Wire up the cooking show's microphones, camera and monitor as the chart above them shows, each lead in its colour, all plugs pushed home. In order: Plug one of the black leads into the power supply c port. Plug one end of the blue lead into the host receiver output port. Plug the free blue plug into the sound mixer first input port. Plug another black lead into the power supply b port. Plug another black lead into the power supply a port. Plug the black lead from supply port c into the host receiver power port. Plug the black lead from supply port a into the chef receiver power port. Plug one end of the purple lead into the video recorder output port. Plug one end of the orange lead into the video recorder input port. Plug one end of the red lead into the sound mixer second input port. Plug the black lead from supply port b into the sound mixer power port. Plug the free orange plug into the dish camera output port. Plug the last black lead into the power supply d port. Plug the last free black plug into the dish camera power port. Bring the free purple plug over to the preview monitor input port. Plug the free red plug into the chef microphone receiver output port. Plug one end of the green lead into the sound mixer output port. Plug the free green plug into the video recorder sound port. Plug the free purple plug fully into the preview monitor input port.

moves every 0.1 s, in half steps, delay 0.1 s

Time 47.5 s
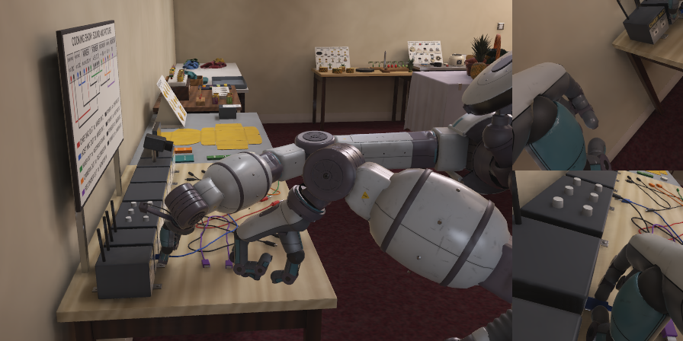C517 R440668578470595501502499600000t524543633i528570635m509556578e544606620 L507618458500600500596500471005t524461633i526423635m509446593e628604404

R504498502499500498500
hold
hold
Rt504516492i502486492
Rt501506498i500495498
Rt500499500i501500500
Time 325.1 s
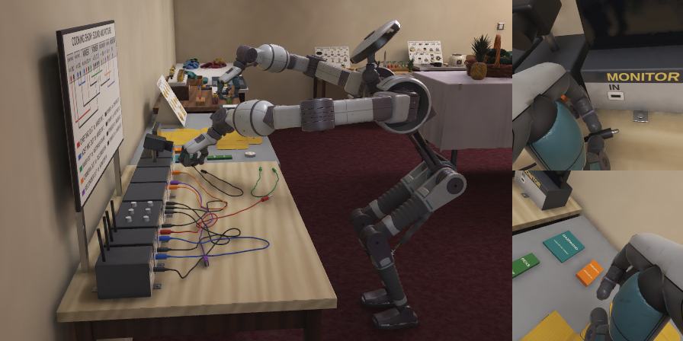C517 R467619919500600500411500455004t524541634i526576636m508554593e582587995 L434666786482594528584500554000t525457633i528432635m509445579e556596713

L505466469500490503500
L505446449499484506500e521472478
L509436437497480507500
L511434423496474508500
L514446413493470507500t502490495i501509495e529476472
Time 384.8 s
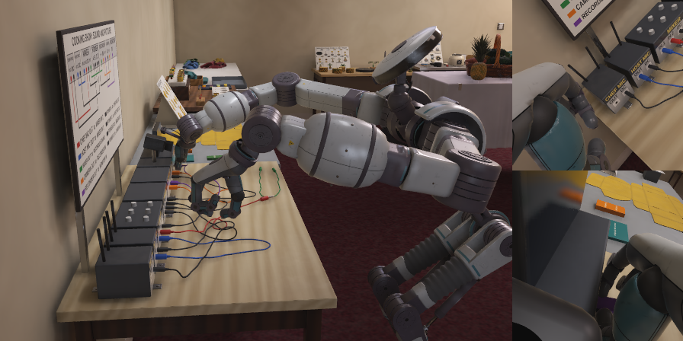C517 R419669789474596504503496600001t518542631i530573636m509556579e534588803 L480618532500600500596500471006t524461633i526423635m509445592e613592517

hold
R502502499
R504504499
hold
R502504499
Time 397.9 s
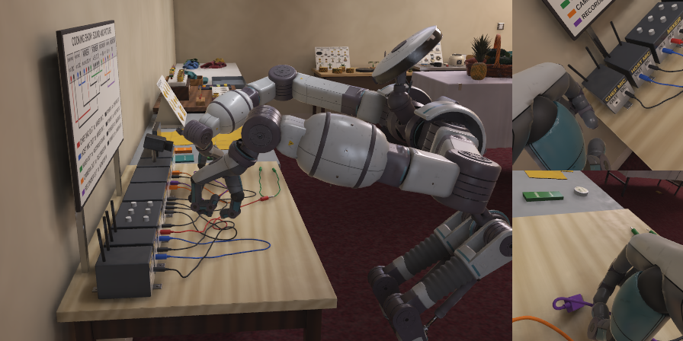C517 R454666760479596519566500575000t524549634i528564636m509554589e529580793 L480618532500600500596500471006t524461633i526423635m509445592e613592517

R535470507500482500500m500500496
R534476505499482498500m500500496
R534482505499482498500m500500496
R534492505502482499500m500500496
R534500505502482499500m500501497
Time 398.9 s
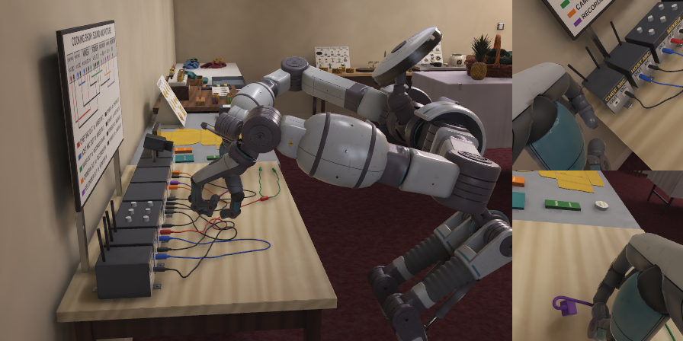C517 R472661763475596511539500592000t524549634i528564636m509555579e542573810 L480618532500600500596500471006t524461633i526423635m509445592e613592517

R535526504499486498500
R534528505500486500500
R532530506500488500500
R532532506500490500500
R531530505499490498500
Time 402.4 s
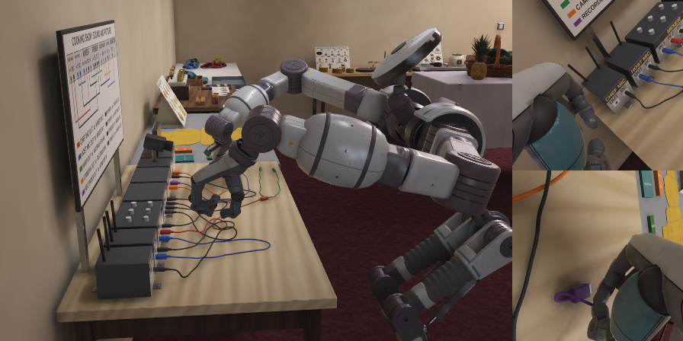C517 R481668765559580514448524582000t524549634i528564636m509556579e542576810 L480618532500600500596500471006t524461633i526423635m509445592e613593517

R484498492512474476500e466494450
R486500491514474478500e467480440
R486500491514476478500
R491500494509486486500
hold
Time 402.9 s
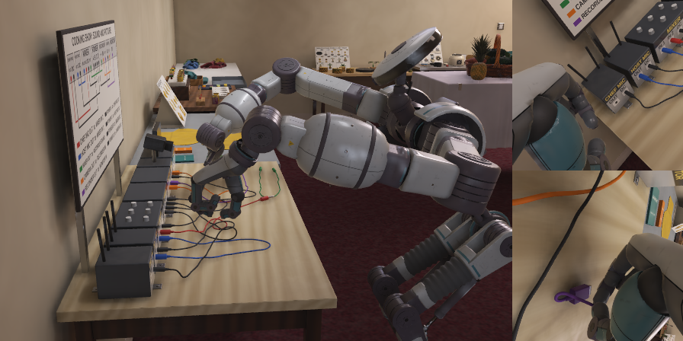C517 R478667764568563536437527572000t524549634i528564636m509556579e533573797 L480619532500600500596500471006t524461633i526423635m509445592e613592517

hold
hold
hold
hold
Rt503518488i504484487m500500501
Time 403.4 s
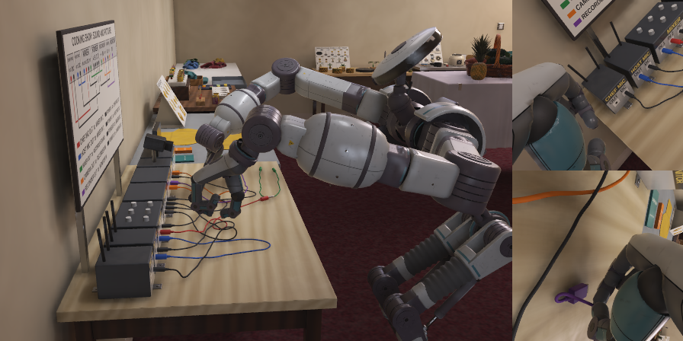C517 R478667764569563537436527572000t524549634i528564636m509556579e532573795 L480618532500600500596500471006t524461633i526423635m509445592e613592517

Rt501505494i501498494m500499506
R500500500t500490499i498515500m500501509
Rt500483500i498520500m500499511
Rt500481502i498520502
Rt500489500i499509500m500499505
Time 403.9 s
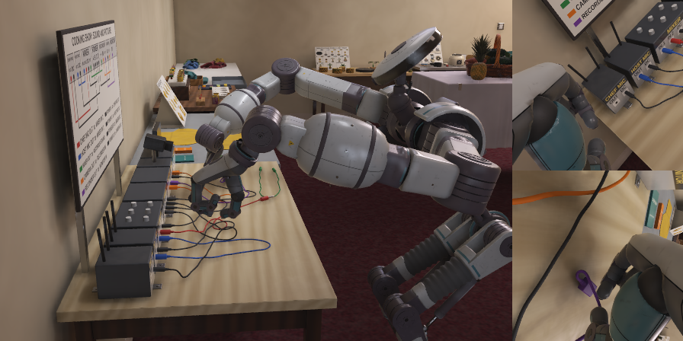C517 R478667764568563536436527572010t524537633i526580635m509555589e532573795 L480618532500600500596500471006t524461633i526423635m509445592e613592517

Rt500497500
hold
R493492497
R483480490
R475468486500502503500
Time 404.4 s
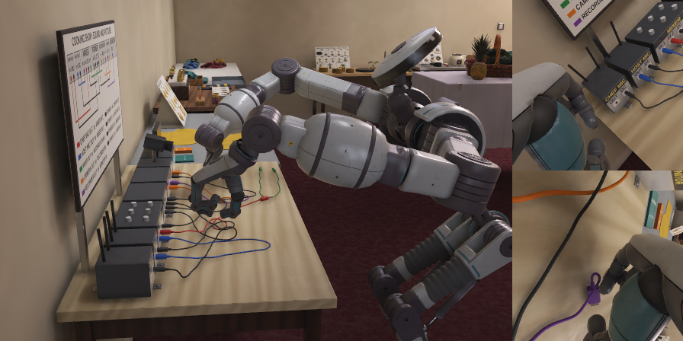C517 R477666764568563536436527572018t524531633i525585635m509555592e532573795 L480618532500600500596500471006t524461633i526423635m509445592e613592517

R472462486496508505500
R476462490496518508500
R482466496495526514500
R486472498495530516500
R489470498493532517500
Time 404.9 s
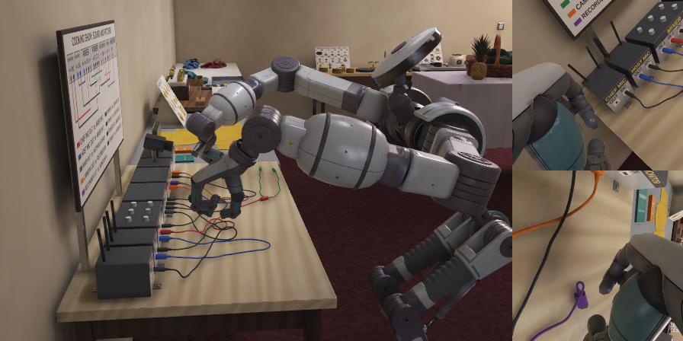C517 R471657761568569525445525580018t524531633i525585635m509555592e532571793 L480618532500600500596500471006t524461633i526423635m509445592e613592517

R490472497494532519500e508490511
R494476499497534520500e509490513
R500484497497534520500e509490513
R506492498497532517500
R510496497499532518500
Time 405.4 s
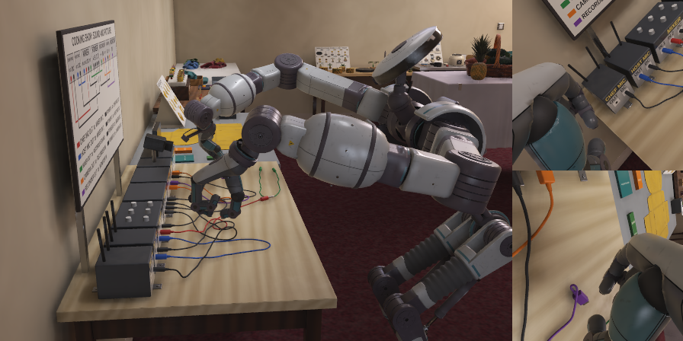C517 R469652759559581503467521592018t524531633i525585635m509555592e534569797 L480618532500600500596500471006t524461633i526423635m509445592e613592517

R510498497499532518500
R512498496500532520500
R514500495501532519500
R514498495503532518500
R514500495503532518500
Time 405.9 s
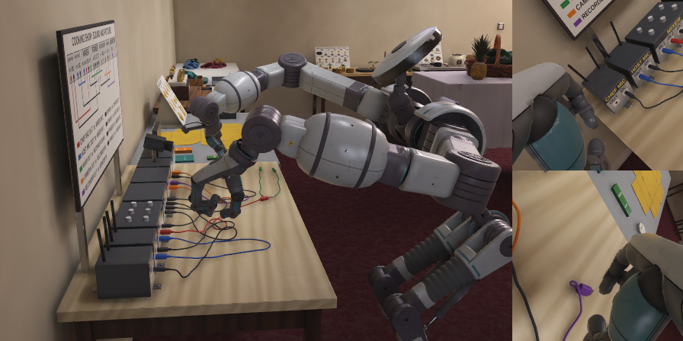C517 R472652757543590488492517598018t524531633i525585635m509555592e538568803 L480618532500600500596500471006t524461633i526423635m509445592e613592517

R513500493504532519500
R514500495506534518500e510492510
R514498495506534518500
R513498493507532517500
R513500493509530519500
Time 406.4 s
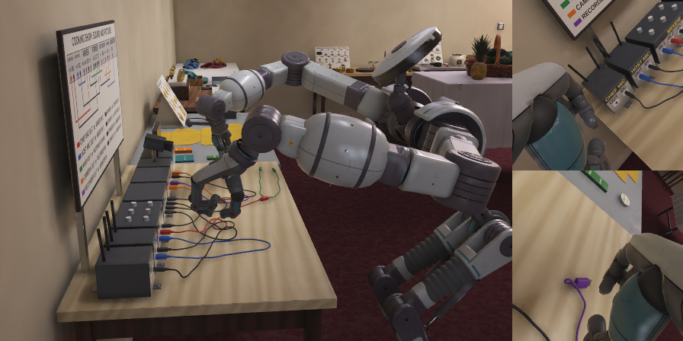C517 R474652756522596483519513597018t524531633i525585635m509555592e542567807 L480618532500600500596500471006t524461633i526423635m509445592e613592517

R514500492510532517500
R514500492510532517500
R513500491512532516500
R513500491512532513500e496488488
R512500489512532513500e494488485
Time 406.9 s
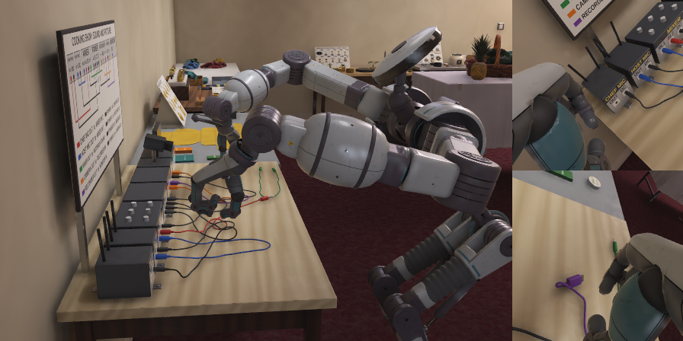C517 R477652754502599489544509589018t524531633i525585635m509555592e543566808 L480618532500600500596500471006t524461633i526423635m509445592e613592517

R510502490515532514500e493488483
R510504490515532514500
R507506490517530513500
R506508491517530510500
R505508489517532510500
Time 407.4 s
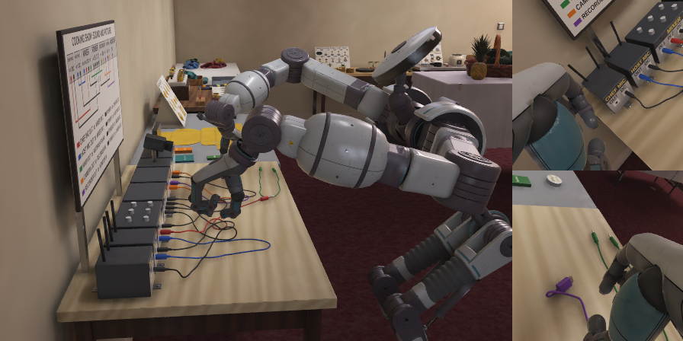C517 R479653752489599504567505574018t524531633i525585635m509555592e541563803 L480618532500600500596500471006t524461633i526423635m509445592e613592517

R505508489517532510500
R505508489519530509500
R503506490517526507500
R501506492514522505500e484498472
R501504494510516503500
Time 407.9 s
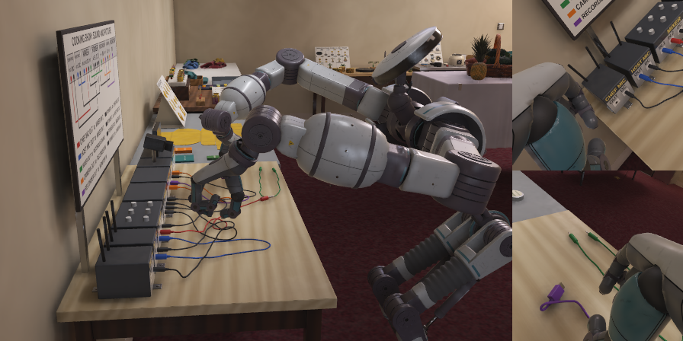C517 R479654750484596523584500555018t524531633i525585635m509555592e535564795 L480618532500600500596500471006t524461633i526423635m509445592e613592517

R502504499506510501500
hold
hold
hold
hold
R513498518500508500500t500503500i500497500 L502506520502502499500t500504500i500496500
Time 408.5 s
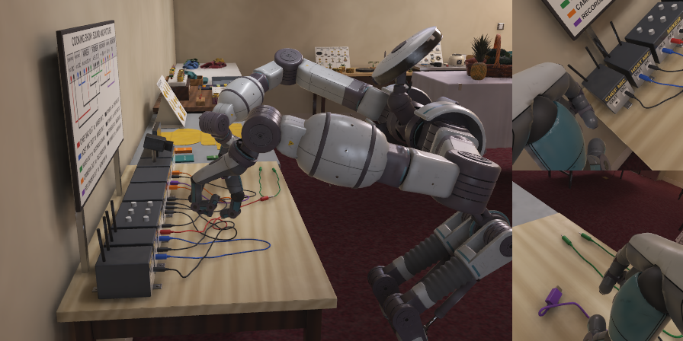C517 R480655750485595527587499549018t524531633i525585635m509555592e534564793 L480618532500600500596500471006t524461633i526423635m509445592e613592517

R527498537501516502500t500502499i500498499 L505512544502504499500t500506500i499494500
R541498559501522502500t500509497i501492497m500500497 L506516572504508499500
R547498572500526500500t500501500i500498500m500500501e541500564 L509518590504510499500
R551502577500530500500t500503499i500496499m500499500e547500568 L510522602506512498500
R551506574501530502500t501508497i501491497m500500497e550512572 L509524605506512498500
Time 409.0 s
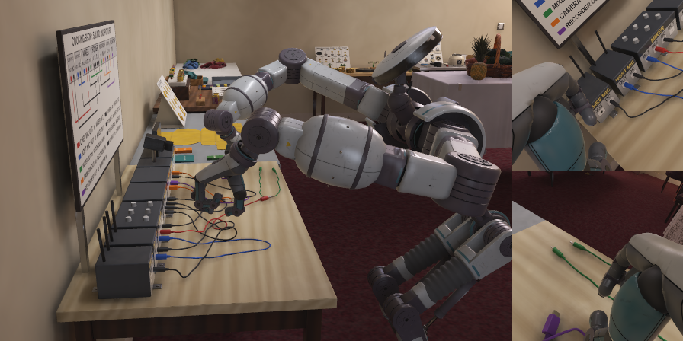C517 R487655761488595530593500537009t524537632i526580633m509555591e540564803 L481622545501600502594500466014t524466633i526417635m509445593e613593517

R551514574503530500500t500497501i500501501m500500501e550538580 L509526605508512497500
R550518575502530499500t500496502i499505502e552546578 L510526606508512497500
R547522572502528499500i499507503m500500503 L509522607508512497500
R545522566502526499500e549538561 L510522606508512497500e476498508
R538520552502520499500e544544554 L509524605506512495500e473498510
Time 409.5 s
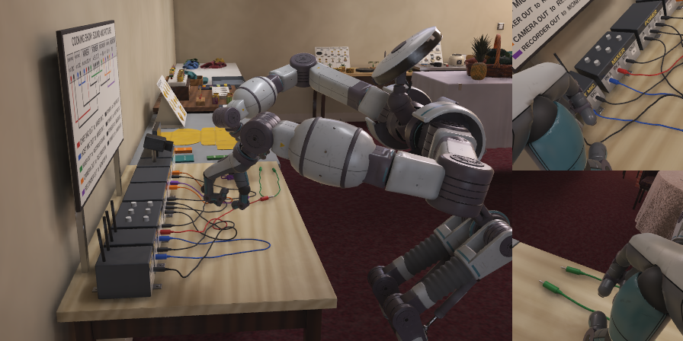C517 R501658780496594533599501511012t524535633i526581635m509554593e553571822 L484628572503600507590500456015t524466633i526417635m509445593e610594518

R524514537500514500500e533536538 L509522605508512497500e468498514
R511508519500508500500 L508524606508514497500e462500513
L509522605508514497500
L509524605505512496500
L509522605505512496500
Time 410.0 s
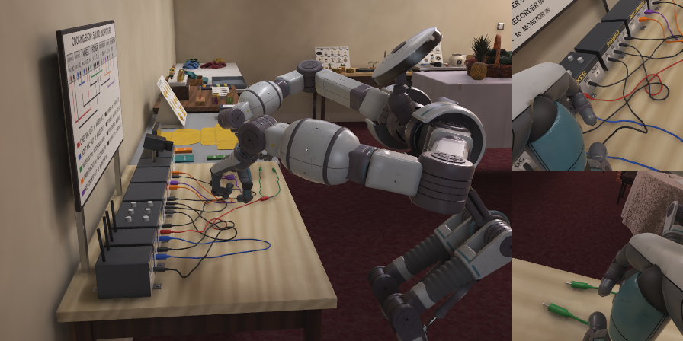C517 R507661788500594534600501500013t524535633i526582635m509554593e561578830 L487634600507599512584500446015t524466633i526417635m509445593e601594521

L509522607506512495500e451500521
L509522607508512497500e452496522
L509522607508512497500
L509524605505512496500
L510524606505512496500e439504535
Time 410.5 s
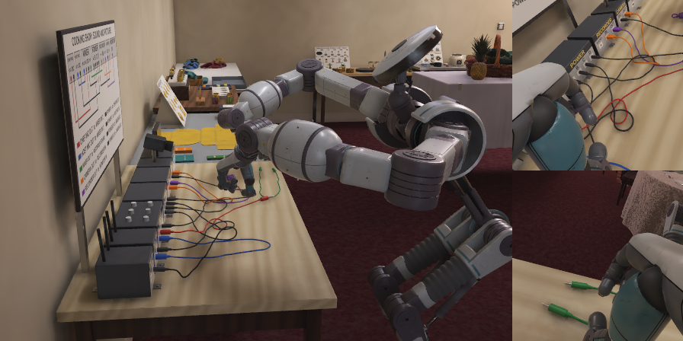C517 R507661788500594534600500500013t524535633i526582635m509554593e560577830 L489639628512598515578500438015t524466633i526417635m509445593e588594527

L509522607505512496500e438500537
L509522607506512495500e436504541
L509522607506512495500e436510544
L509524605506512495500e439512545
L509524605505510496500e438510550
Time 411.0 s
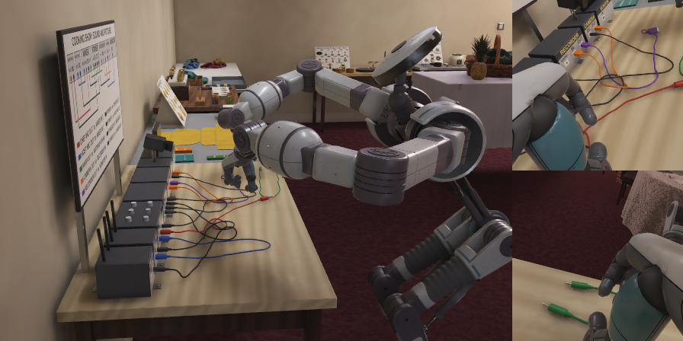C517 R507661788500594534600500500013t524535633i526582635m509554593e560578830 L492645655518597517571499429015t524466633i526417635m509445593e571595537

L509530605505510496500e439514552
L509532605505512496500e438518557
L508536603505512496500e439520562
L508534603505512496500e441520565
L508536593505510496500e447522563
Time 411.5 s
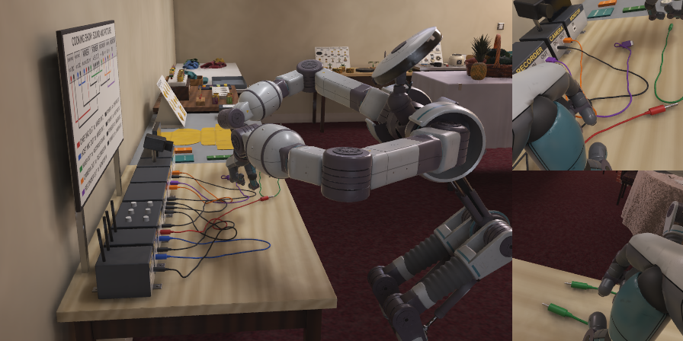C517 R507661788500594534600500500013t524535633i526582635m509554593e560578830 L495653683524595519563499422015t524466633i526417635m509445593e554599552

L507530581505508496500e457520553
L506524560503506498500
L505516541
L501506519503502500500
L501502504
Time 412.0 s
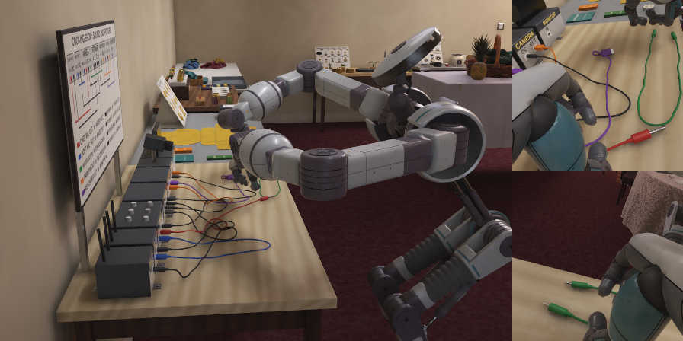C517 R507661788500594534600500500013t524535633i526582635m509554593e560578830 L497660701528594519557499418015t524466633i526417635m509445593e544603565

hold
L500500500
L501502502
L511512509
L526524518
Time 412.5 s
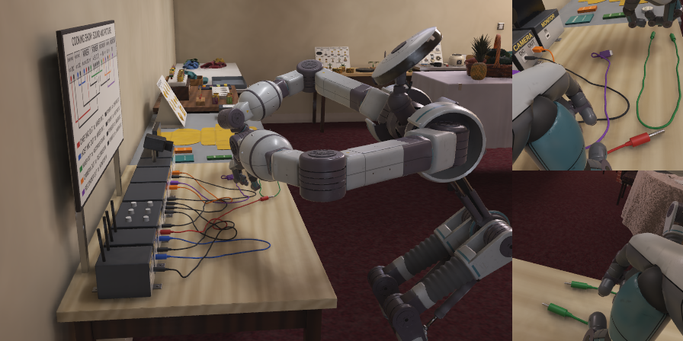C517 R507661788500594534600500500013t524535633i526582635m509554593e560578830 L497660702528594520557500418015t524466633i526417635m509445593e544604565

L537534527
L542538531e492504513
L540540531498500501500
L530538525
L521538515
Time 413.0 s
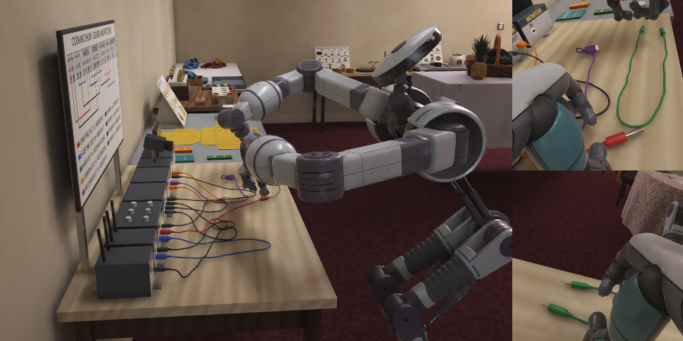C517 R507661788500594534600500500013t524535633i526582635m509554593e560578830 L506668709528594520557500418015t524466633i526417635m509445593e542606568

L510534507
L504528502
L501524502
L500514500
hold
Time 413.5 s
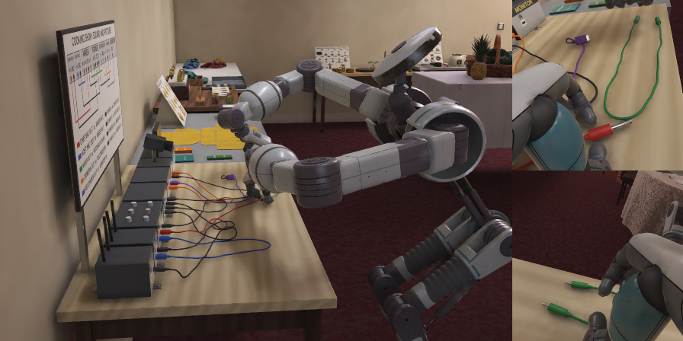C517 R507661788500594534600500500013t524535633i526582635m509554593e560578830 L509677711528594519557500418015t524466633i526417635m509445593e541610570

hold
hold
Lt499497500i500503500
Lt500496500i501505500
hold
Li501504501
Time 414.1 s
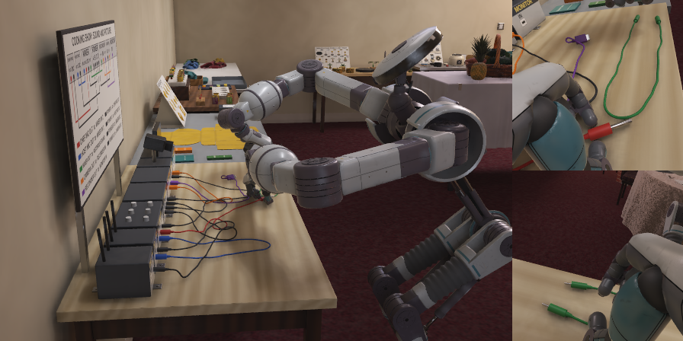C517 R507661788500594534600500500013t524535633i526582635m509554593e560578830 L509677711528594519557500418011t525464632i526421635m509445593e542610570

Lt499498501i500504501
Lt499498501i500504500
Lt499498501i500505500
Lt499497500i500505500
Lt499497500i500505500
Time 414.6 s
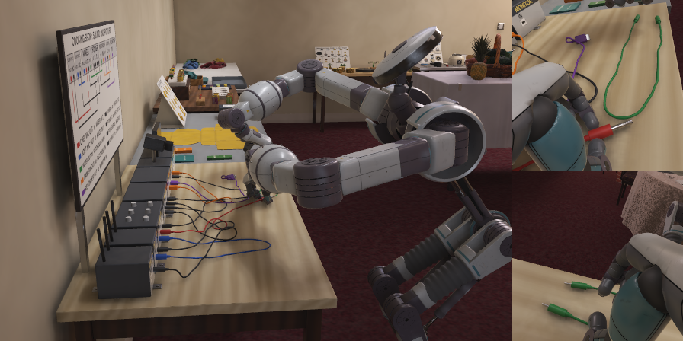C517 R507661788500594534600500500013t524535633i526582635m509554593e560578830 L509677711528594519557500418005t525462633i527427635m509445593e542610570

Lt499496501i500501500
Lt500494498i501506497m500500499
Lt501487494i502513492m500501496
Lt502482491i504518488
Lm500500496
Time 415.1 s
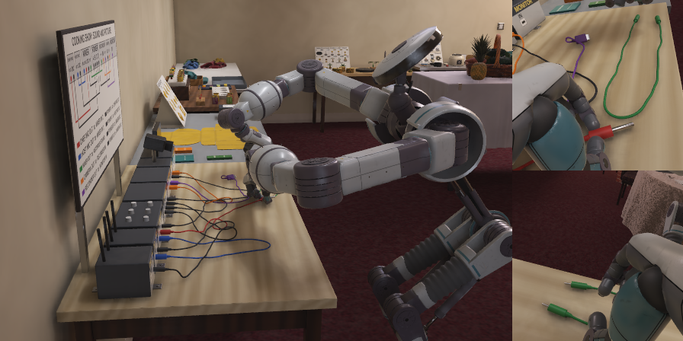C517 R507661788500594534600500500013t524535633i526582635m509554593e560578830 L509677711528594519557500418000t525458632i527430635m509446590e542610570

L500500500t502482492i504518490m500500496
L500492500m500500496
L498480501m500500496e498484501
L498468501t502485493i503515492m500500496e499478498
L500458500t501489495i502511494m500500496e500476497
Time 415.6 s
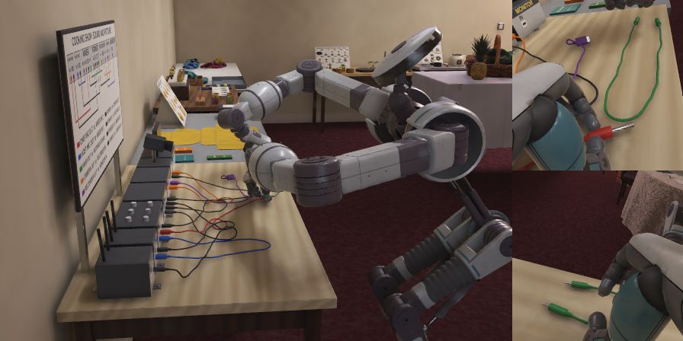C517 R507661788500594534600500500013t524535633i526582635m509554593e560578830 L509674711528594519557500418000t524458632i527431635m509446584e541609569

L502454499t501492497i501508496m500500496e500476500
L500460500m500500497
L500480500m500499498
hold
hold
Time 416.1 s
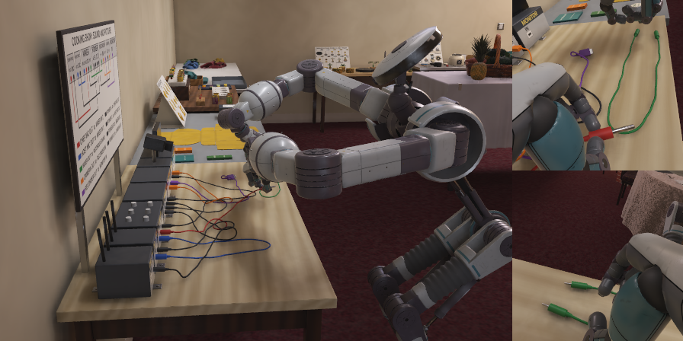C517 R507661788500594534600500500013t524535633i526582635m509554593e560578830 L509666711527594519557500418000t524459633i527431635m509445579e542604569

hold
L493498493500492500500
L482494486500484500500
L470488475498474501500
L463486470497466502500
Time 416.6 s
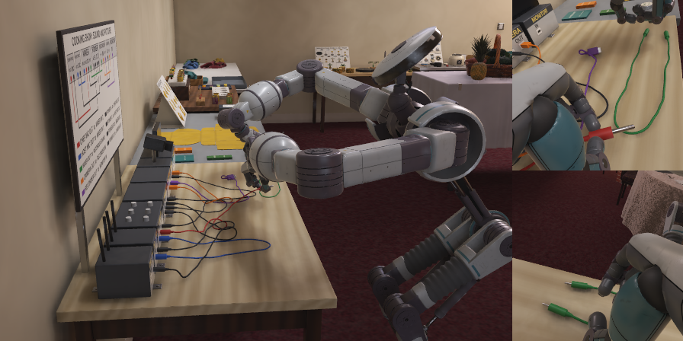C517 R507661788500594534600500500013t524535633i526582635m509554593e560578830 L506665709526594521563500422001t524459633i527431635m509445579e542603568

L460484465497462502500t502491496i502509495m500499500e513472483
L460486465497460502500t502489495i502511494e513474483
L457484465495460504500t503487494i503513493
L458486466495460504500t503485493i503514492
L458486466495460504500t503483491i503516490
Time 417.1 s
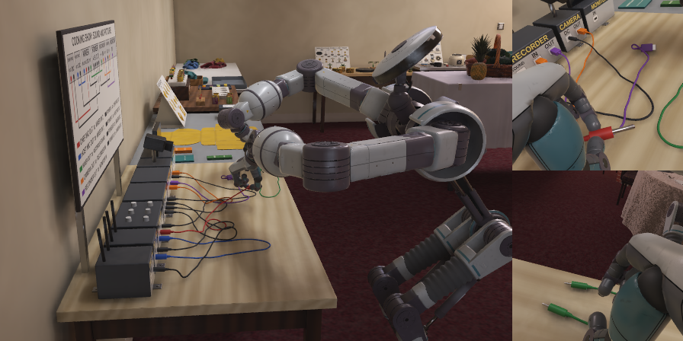C517 R507661788500594534600500500013t524535633i526582635m509554593e560577830 L495661700516595526586499448001t524459633i529431635m509444579e546598563

L458486466495460504500t503481490i501518488
L457484465495460504500e500484503
L457484465494460502500t504479490i503519489e496482508
L456484467496460501500e494484509
L456486467496462501500e492486513
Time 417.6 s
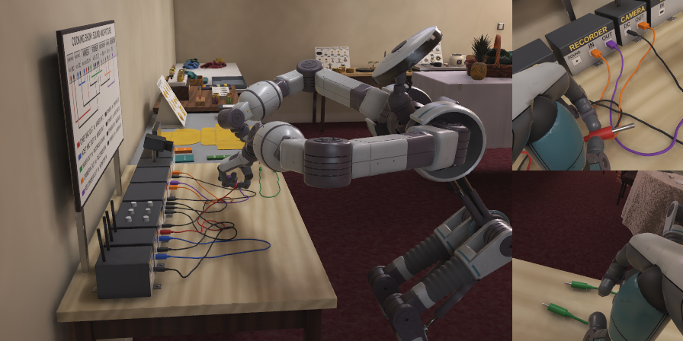C517 R507661788500594534600500500013t524535633i526582635m509554593e560577830 L484657691505596527598499482000t524458633i528431635m509444579e546595562

L456486467494462502500e491486514
L458486466493460500500e486484522
L461488464494460499500e488482521
L462486461494460499500
L468490456494460499500
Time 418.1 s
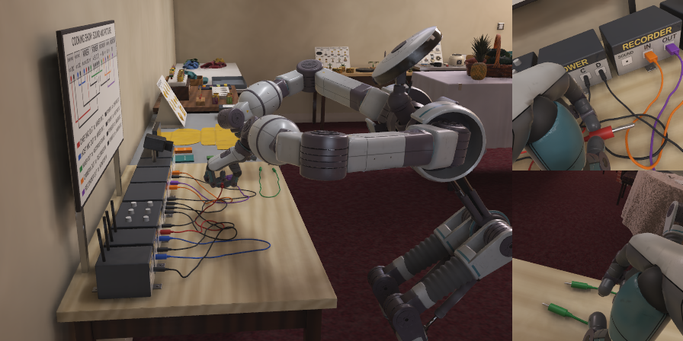C517 R507661788500594534600500500013t524535633i526582635m509554593e560578830 L472653682497597524599499517000t524458633i528431636m509444579e544591566

L474492450496460501500
L478494446496460501500
L482496441497460500500e500490503
L487496438497460500500e503486498
L491498433497460500500t503481490i503518489e505494494
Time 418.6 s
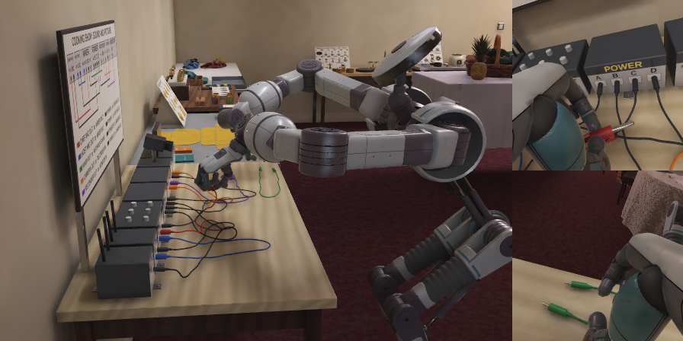C517 R507661788500594534600500500013t524535633i526582635m509554593e560578830 L465652668489597520586500550000t525458633i528431636m509444579e544589567

L493498433499460498500i504519488e505496494
L494502430499460498500t504480489e507498490
L494500428499460498500e507500490
L495500429498460497500e507498490
L495500429498460497500
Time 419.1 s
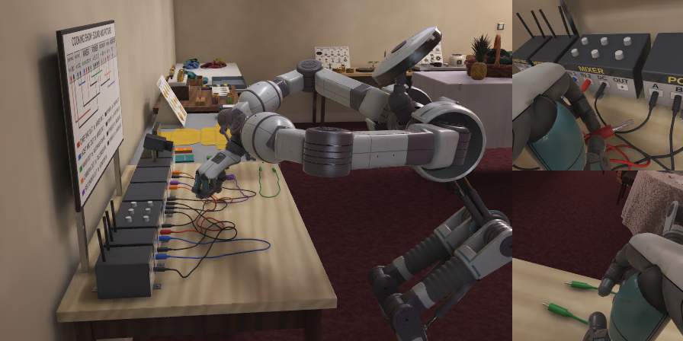C517 R507661788500594534600500500013t524535633i526582635m509554593e560578830 L463651650483597515563499578000t525458633i527431636m509444579e546588563

L494500430497460500500
L494502430497460500500
L494500430499460498500e504500495
L495500429499460498500e504500495
L494500428499460498500e504502495
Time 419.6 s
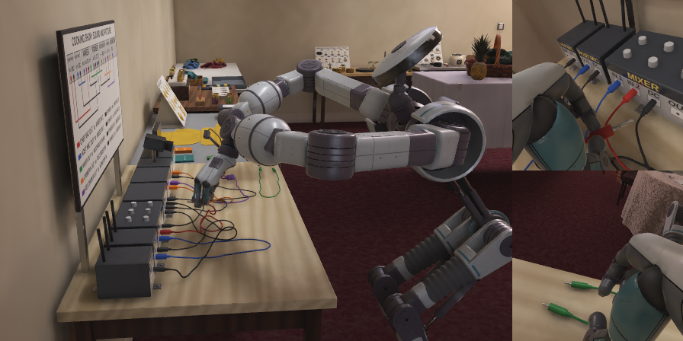C517 R507661788500594534600500500013t524535633i526582635m509554593e560578830 L461651631480598508532499595000t525458633i527431636m509444579e548589561

L493500429499460498500e503492498
L493498426500460500500e506472498
L493494416501462502500e517478483
L496488402502468503500e528492467
L497488391507480507500t503481490i504518489e546502447
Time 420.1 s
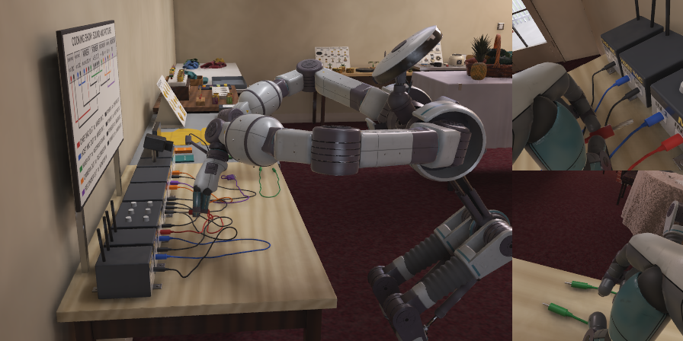C517 R507661788500594534600500500013t524535633i526582635m509554593e560577830 L460650611477597501497498600000t525458633i527431636m509444579e550586559

L497484386513492511500t502483491i503516490e564500431
L502494380514498512500t502487493i503513492m500500499e575514423
L502498380514500512500t502485492i502515491e578520426
L500498384512500513500t502483491i501517489e578514434
L500504384513498515500t502484492i499515490e575522440
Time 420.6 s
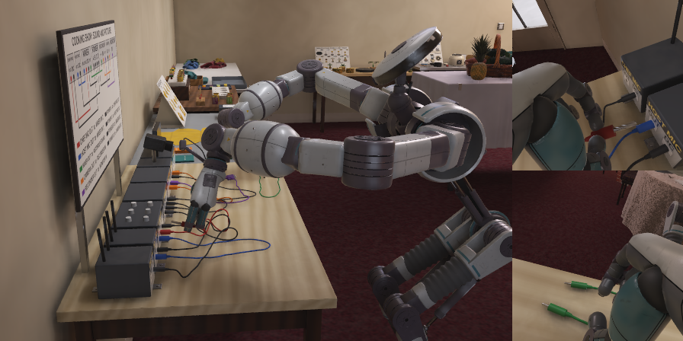C517 R507661788500594534600500500013t524535633i526582635m509554593e561578830 L458647581469594510492486599000t525458633i533432636m509444578e566588542

L499518387515498514500t503482491i498517489e570538447
L500532391514498512500t504480490i502519488m500500501e568534453
L500550408510498510500t503479489
L499560431507498510500
L500556456505498506500
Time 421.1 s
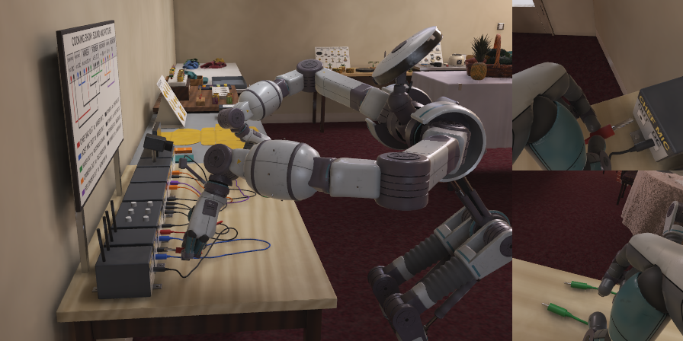C517 R507661788500594534600500500013t524535633i526582635m509554593e560577830 L458655555459589520492475596000t525458633i527431636m509444579e583595529

L500540473504500505500
L501520487
Lt503483491i503516490m500500499
Lt502487494i502512493m500500498
Lt502491496i501509495
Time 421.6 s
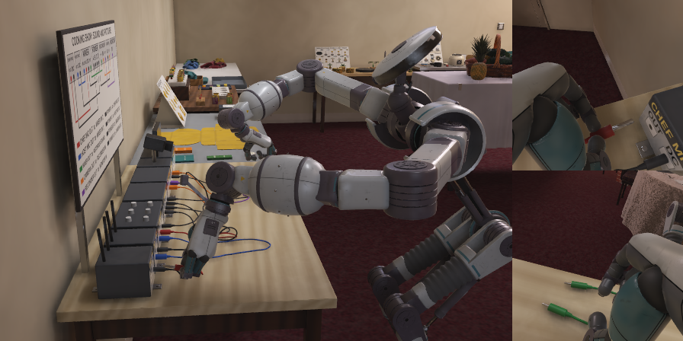C517 R507661788500594534600500500013t524535633i526582635m509554593e560578830 L458662550457588522492472596000t525458633i528431636m509444578e587600527

hold
Lt502490495m500500501
hold
L497504500500500497500
L493512500500502490500
L488518504501504484500
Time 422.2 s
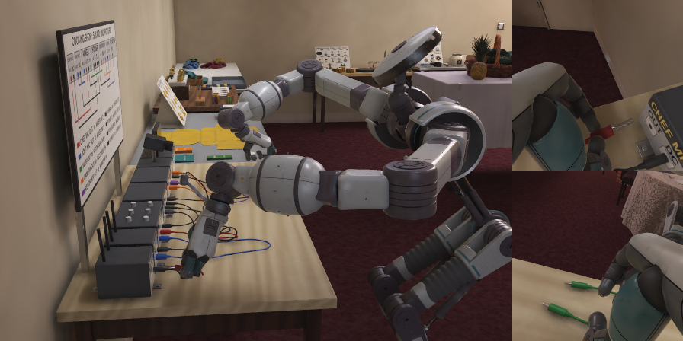C517 R507661788500594534600500500013t524535633i526582635m509554593e560578830 L458662550458588522492472596000t526458633i527431636m509444578e587600527

L486522505500506480500
L482522503501506482500
L478520501501504487500e466496522
L480514500
Lt502489495i502510495
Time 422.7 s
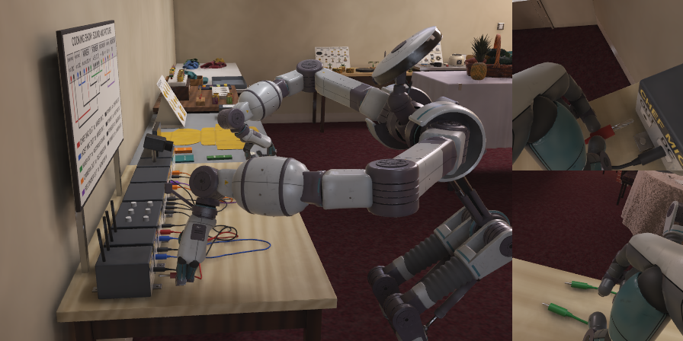C517 R507661788500594534600500500013t524535633i526582635m509554593e560577830 L454668551471593525492472596000t526458633i527431636m509444578e578600532

Lt502490495i502509495
hold
hold
L492500499
L486502498
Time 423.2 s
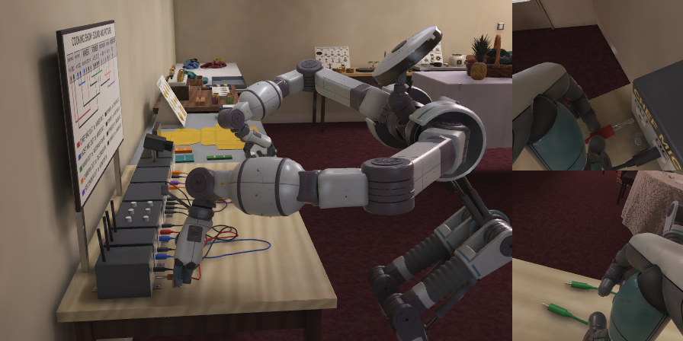C517 R507661788500594534600500500013t524535633i526582635m509554593e560577830 L453668551472593524492473596000t526458633i528431636m509444578e577600533

L484502499
L490500500
L489498498
L489496495
hold
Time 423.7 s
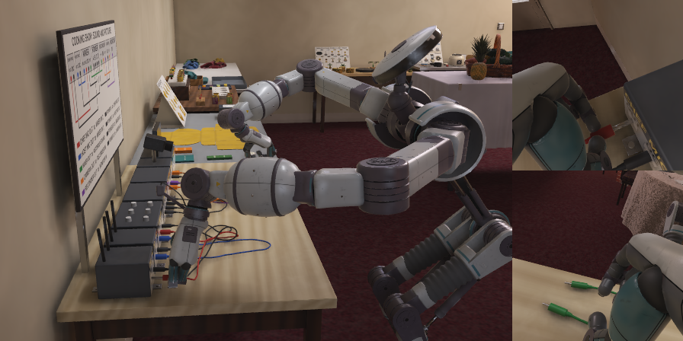C517 R507661788500594534600500500013t524535633i526582635m509554593e560577830 L450668551472593524492473596000t526458633i528431636m509444578e574600535

hold
hold
L492498499
L484498499502500499500
L482500499
